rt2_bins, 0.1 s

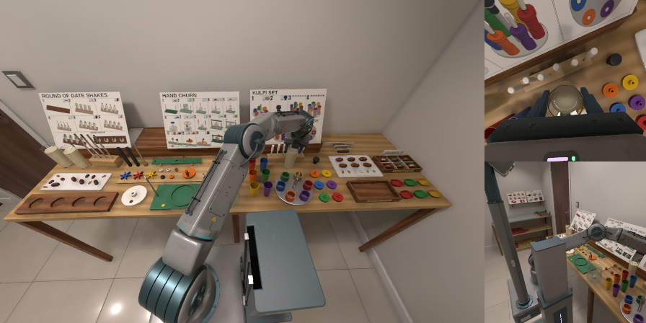R -408 -567 128, -10 -23 -97, -93 36 1, 60. Base. Head -95 47. Camera -83 70 736, -6 -69 -73, -100 8 0

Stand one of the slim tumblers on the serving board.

0 128 128 128 128 128 128 123 128 128 128 128 128
